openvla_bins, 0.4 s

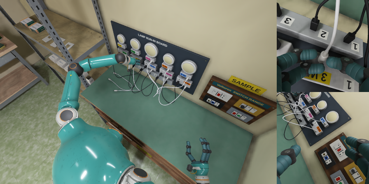R 295 263 720, 1 -87 49, 46 -43 -78, 79, tips 0 -48 146, 12 47 147, -12 48 147. L -10 -241 1150, 48 -5 88, -87 -18 46, 7, tips 0 14 129, 12 -16 131, -12 -4 128. Base. Camera 1024, -7 -55 -83

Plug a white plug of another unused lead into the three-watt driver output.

128 128 128 128 128 128 161 128 128 128 128 128 128 128 128 128 128 128 127 130 131 129 36 128 129 128 128 129 127 128 123 130 128 128 128
